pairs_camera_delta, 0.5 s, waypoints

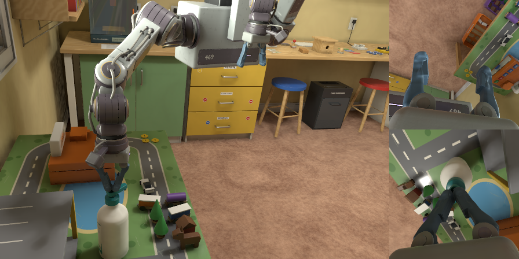R -185 125 712, -7 95 31, -99 -3 -14, 0. L 179 -209 986, -9 89 44, -88 14 -46, 72. Base. Camera 650, 9 -89 -45

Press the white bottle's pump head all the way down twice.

R: position x=+1 y=-14 z=-8 rotation rx=+0.5 ry=+0.1 rz=+0.0 | L: position x=+1 y=-1 z=+2 rotation rx=+0.1 ry=+0.0 rz=+0.0 | base forward=+0 left=+0 turn_left=+0.0
